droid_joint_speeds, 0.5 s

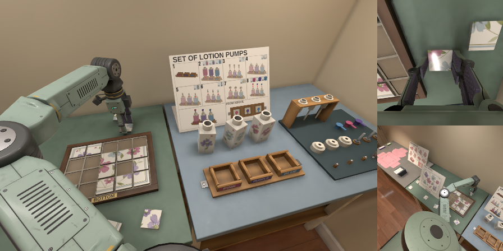R joints -49 104 96 76 75 87 -106, 821 114 22, 0 0 -100, 98 -17 0, 47. Torso joints 598. Base. Camera 237 -19 513, 72 -17 -68, -23 -97 0

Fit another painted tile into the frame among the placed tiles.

[-0.11, 0.05, -0.09, 0.11, -0.02, 0.07, 0.44, 0.64, 0.000, 0.000, 0.000, 0.000]
